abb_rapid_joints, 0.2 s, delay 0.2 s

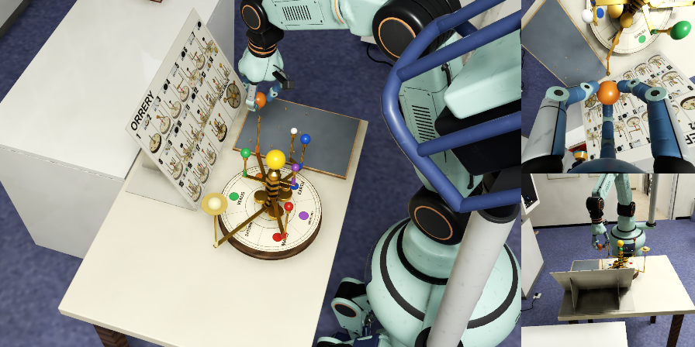R joints 21 14 103 4 55 -55, 427 -161 263, 1 0 -100, 85 53 1, 32, tips 0 -23 146, 21 12 146, -22 12 146. Torso joints 277. Base. Camera 113 698 1265, 19 -54 -82, -92 -38 4
MoveAbsJ [21.0,14.0,103.0,3.8,55.4,-54.8], vmax, fine, tool0;
g_MoveTo 31.8;
Set_thumb [0.0,-23.4,146.1];
Set_index [20.6,11.6,146.2];
Set_middle [-21.6,11.7,146.0];
Set_torso [277.2];
Set_base [0.0,0.0,0.0];

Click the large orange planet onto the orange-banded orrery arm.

MoveAbsJ [21.0,14.0,103.3,4.1,55.2,-55.0], vmax, fine, tool0;
g_MoveTo 17.2;
Set_thumb [0.0,-10.1,140.4];
Set_index [2.9,1.5,136.7];
Set_middle [-4.2,2.8,137.5];
